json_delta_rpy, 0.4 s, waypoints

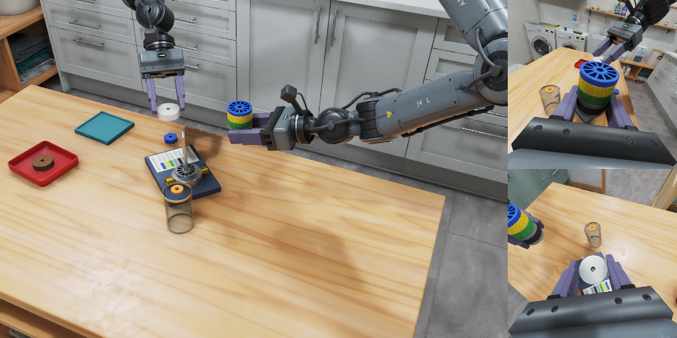R 377 -39 208, 28 65 -71, 92 -39 0, 50. L 292 114 199, 56 -79 -26, -82 -58 0, 51. Base. Camera 802 849 809, -47 -63 -63, -81 59 1

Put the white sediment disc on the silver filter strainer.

{"right": {"position": {"x": -7.9, "y": 43.0, "z": -12.6}, "rotation": {"roll": 0.4, "pitch": -0.1, "yaw": 5.7}, "grip": 0.47}, "left": {"position": {"x": -0.1, "y": 0.2, "z": 0.2}, "rotation": {"roll": 0.0, "pitch": 0.0, "yaw": 0.1}, "grip": 0.47}, "base": {"forward": -0.1, "left": 0.2, "turn_left": 0.0}}
